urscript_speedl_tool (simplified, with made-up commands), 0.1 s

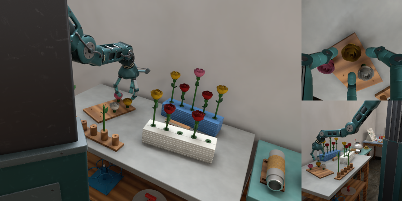R -72 495 1011, 0 100 -1, -31 -1 -95, 62, tips 0 -39 153, 34 20 152, -34 20 152. Base. Camera 583, 4 46 89, 100 -8 0

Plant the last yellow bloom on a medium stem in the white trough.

speedl(in_tool([0.000, -0.002, 0.041, 0.00, 0.00, 0.00]), a=5)
rq_move(150)
set_thumb([0.000, 0.014, 0.000])
set_index([0.000, 0.000, 0.000])
set_middle([0.000, 0.000, 0.000])
set_base([0.000, 0.000, 0.00])
